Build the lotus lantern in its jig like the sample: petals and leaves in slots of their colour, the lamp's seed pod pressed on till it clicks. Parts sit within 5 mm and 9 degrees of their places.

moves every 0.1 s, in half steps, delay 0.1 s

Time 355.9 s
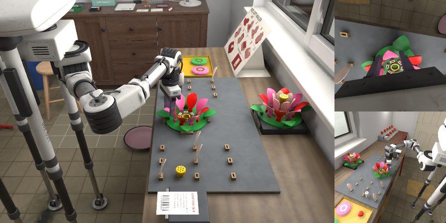C535 R494667482496600497466502594048e448615407

R497438480500528500500e479460497
R496454464500550500500e462468488
R495476444502578500500e440476481
R495490428502600500500e425486475
R494498420500610500500e417482476
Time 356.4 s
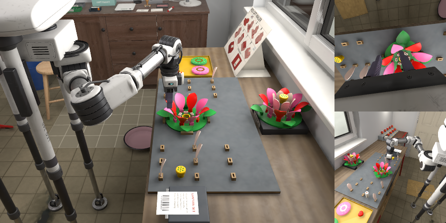C535 R494654474496600498500502600048e440606405

R493500418500614500500e418480482
R494500420500614500500e421478488
R493500418500614500500e424480492
R495500418498614500500e431476497
R495500418498616500500e433474500
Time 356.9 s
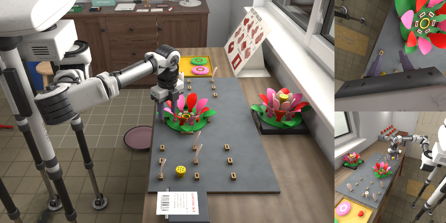C535 R492654454498600503584500554048e419602401

R495500418498616500500e442472505
R495500416498614498500e442472507
R493500416498614500500e453472509
R493500416498614500500e461480508
R493500416498614502500e472504500
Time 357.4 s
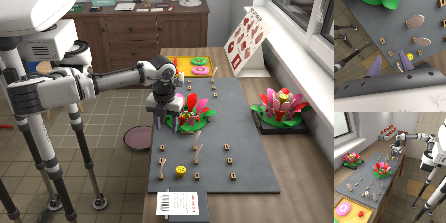C535 R490654432501600502590500456048e404595402

R493500418498614502500
R494500424498606502500
R493500432498592502500e488496502
R494512450498568500500e495520495
R497524468498544500500e497528492
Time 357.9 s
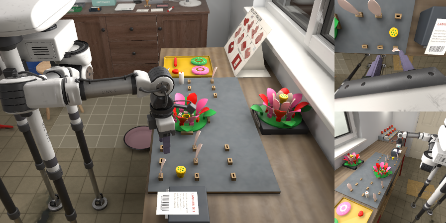C535 R489654412501600499516499401048e398594402

R500530486498520500500e499522494
R501526496500506500500e501512496
R500516502
hold
hold
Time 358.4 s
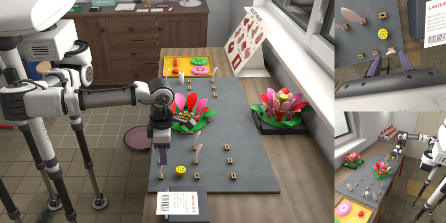C535 R488660408500600499495499400048e398599401

R500500500
R500502500500500500493
R500504500
R500510500
R500520498500498502500
R500530498
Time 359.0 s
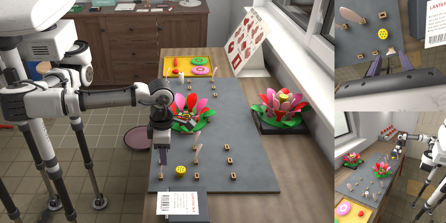C535 R488661408500600498495498400041e398600401

R500534500
R500532500
R500524500
R500516500
hold
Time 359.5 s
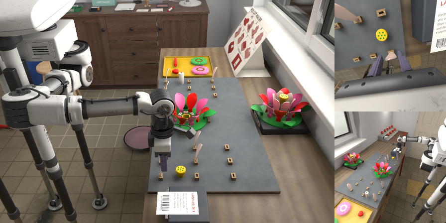C535 R488668408500600499496499400041e399604400

hold
hold
R500500498500500500481
hold
hold
hold
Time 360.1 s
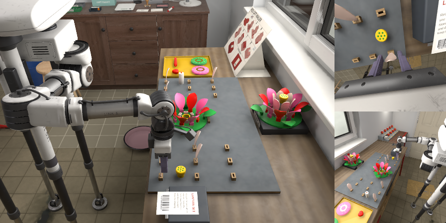C535 R488669408500600499496499400034e399604399

hold
hold
R500494500
R500482502e501484504
R500460502500498500500
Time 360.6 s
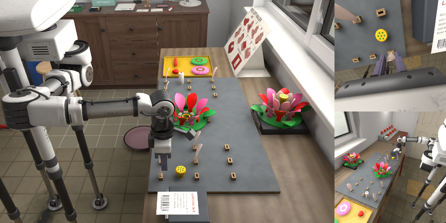C535 R488668408500600499496499400025e399604399

R501434504500496500500
R503416518500484500500
R506412540500466498500e508462511
R510426567500444498500e517470507
R514450591502424498500e529488502
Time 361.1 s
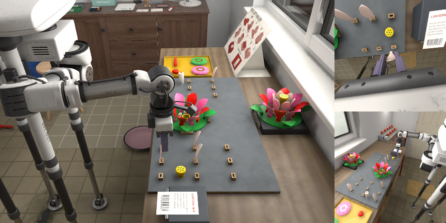C535 R489650413501600498513498401025e399597401

R519474606502408498500e542506495
R520490616502402498500e554516494
R519498619502400500500e564520494
R516500617504400499500e572524497
R518500617504400499500e581520501
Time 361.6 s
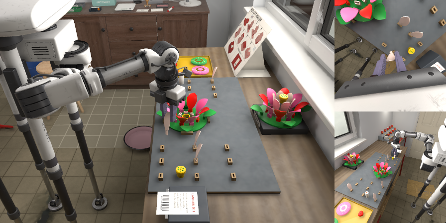C535 R494645441502600501582499443025e410597401

R518500617504400499500e590518508
R516502617504398499500e600518517
R516502617504398499500e605520524
R516500617502400500500e610516533
R518500615502402502500e612514543
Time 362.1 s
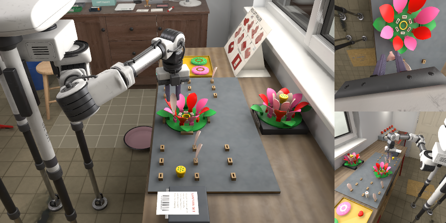C535 R498645472499600504596500529025e434602404

R516510603502410502500e602518547
R512528587502424502500e583524542
R510548561502446500500e557532528
R506566536502468500500e535538517
R502566516502484500500e515536504
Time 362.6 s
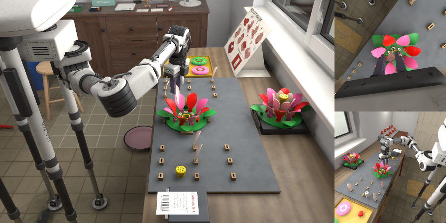C535 R501652494495600503557501582025e458607415

R501550506
R500528502
hold
hold
R500500498
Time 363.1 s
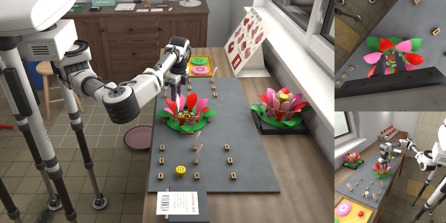C535 R501661495494600503553500585025e460613415

hold
R502502498
R505502495498500498500
R507504493
R507506495
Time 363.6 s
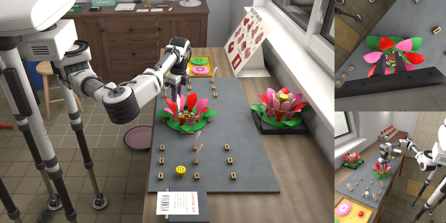C535 R502661494495600502553501585025e460613415

R505508495
R504508497
R502510498
R502512500
R502514500
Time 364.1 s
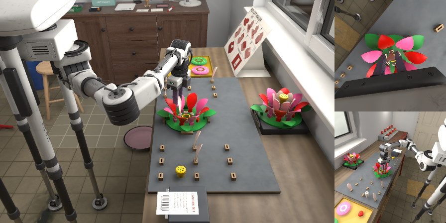C535 R503664493495600502553501584025e460614415

R502514500
R500514500
R500510500
hold
R500502500
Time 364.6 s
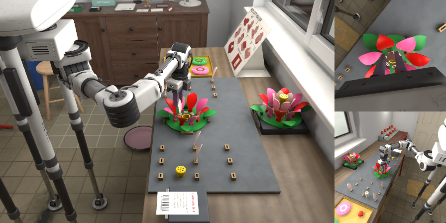C535 R503667493495600502553501585025e460616415

hold
hold
R500500500500500500510
hold
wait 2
R500498500
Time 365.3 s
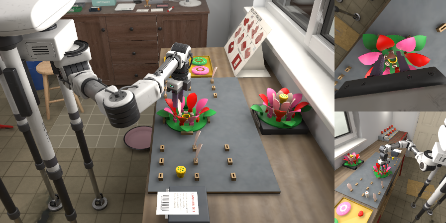C535 R503667493495600502553501585035e460616415

R500488500
R500474500
R500454500e498472502
R500440498500504500500e496464503
R502444488500518500500e487466496
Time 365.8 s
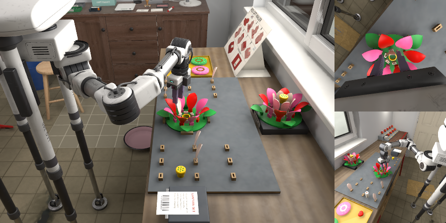C535 R503660493495600502554501584035e460614415

R508460474500536500500e480474491
R516480457500564500500e467482481
R521494442498588500500e456482475
R523500428498604500500e447478474
R524500423498610498500e448474478
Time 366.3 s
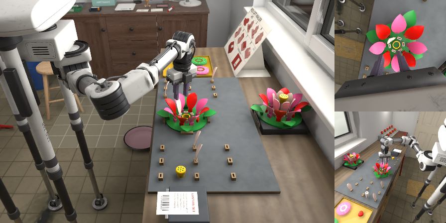C535 R507653483498600504589500547035e453607412

R524500421498614498500e451474481
R526500423498614500500e459478486
R526500421498614500500e464474491
R526500421496614501500e469472495
R524500419496614503500e473472498
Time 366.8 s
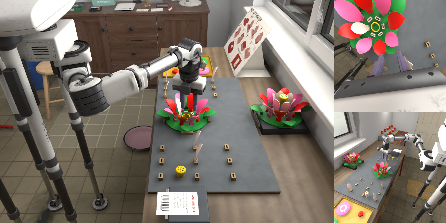C535 R513653463502600502586499450035e441601407

R524500423498614502500e480474501
R523500426498608502500e484476502
R520502434498596502500e490480504
R515516451498572500500
R509530468498548500500
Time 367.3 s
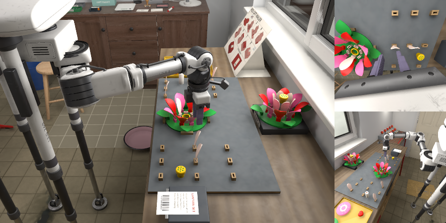C535 R519654445501600499511499401035e436594407

R503534483500524500500
R503528495500508500500
R500518500
hold
hold
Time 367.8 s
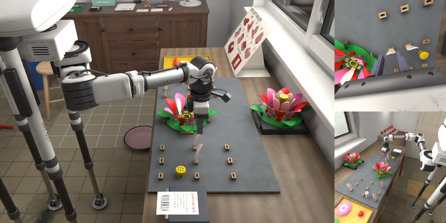C535 R520660442500600498496498400035e437597406

hold
R500504500500500500506
R500510500
R502520500500500502500
R502528500e506510499
R502534498e504512497
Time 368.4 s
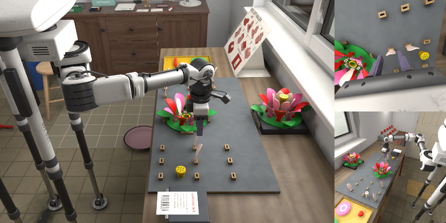C535 R520662442500600498496498400041e437598406

R500534500e504512497
R500526500
R500516500
hold
hold
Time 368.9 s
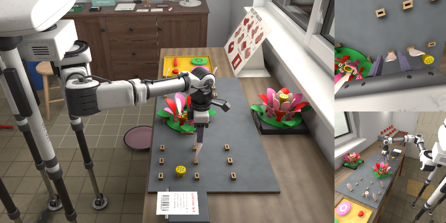C535 R520669441499600498496498400041e438601406

hold
R500500500500500500480
hold
hold
hold
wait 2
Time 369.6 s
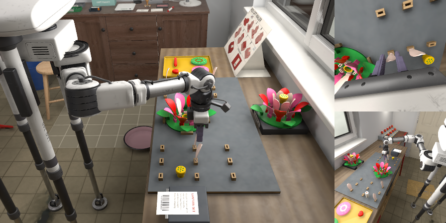C535 R520669441500600498496498400026e438601406

R500494500
R500486500
R500468502
R500448502
R500428510500504500500e498464510
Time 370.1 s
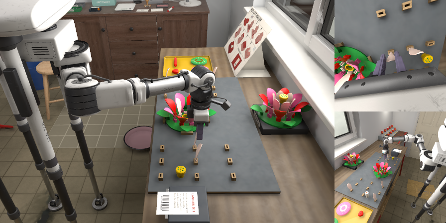C535 R520666442500600498496498400025e438600406

R502416526502508500500e504470512
R501420548502516498500e514482512
R503438570499526496500e523484515
R505460586499532496500e537492518
R505480598499536496500e548502521
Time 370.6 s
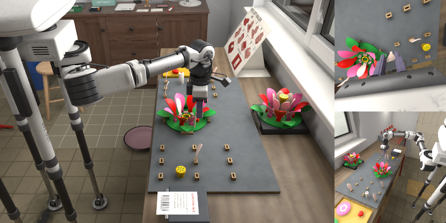C535 R520648450502600498484499401025e440593409

R506496600499538494500
R505504598499538494500
R505516586499534494500e553512526
R505534568499526496500e549530519
R503554546500518498500
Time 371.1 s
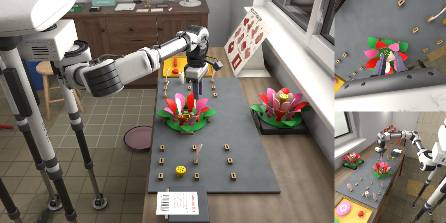C535 R522646475506600496454499411025e452593416

R502562524
R500558510500504500500
R498542502
R500524500
hold
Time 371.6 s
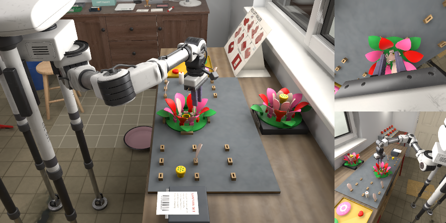C535 R522660482507600495446499416025e458600417

hold
hold
R498502500
R494506501500500502500
R494508503
R494508503498498502500
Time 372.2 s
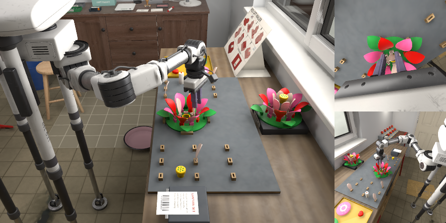C535 R522661482506600495446499416025e458601416

R496508503
R498510500
R500512500e498500498
R500512500e498500498
R498514500e500502500
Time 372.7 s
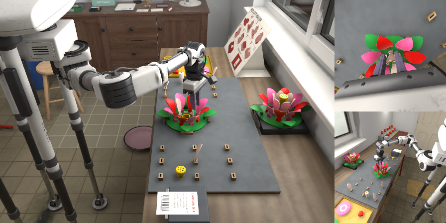C535 R521664482505600494447498415025e459602417

R500514500
R500512500
R500508500
hold
hold
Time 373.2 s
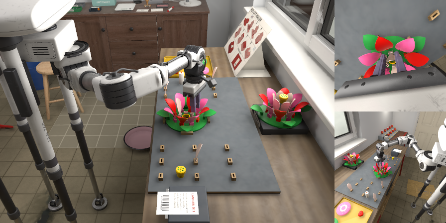C535 R521667482505600494447498415025e459603417

hold
R500500500500500500510
hold
hold
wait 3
R500494500
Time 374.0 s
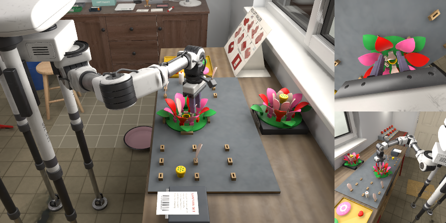C535 R521667482505600494447498415035e459603417

R500482500
R500466500
R500452500
R499452504
R492468513502496502500
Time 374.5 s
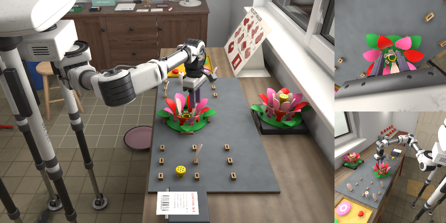C535 R521659482505600494447498415035e458600417

R483486533502490502500e508486511
R472496557500484502500
R462500579500480502500
R454502596501474504500
R449502603503472504500e547496543
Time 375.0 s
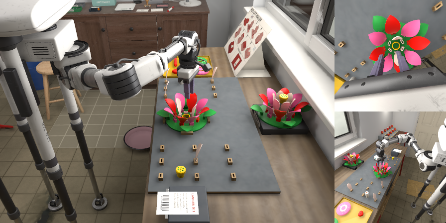C535 R514656495504600496458498409035e462597420

R446500606503470504500e548492551
R446498606501470504500e551492557
R448500607501470504500e557498568
R451500601501472504500e553498569
R457500588503476504500e542496564
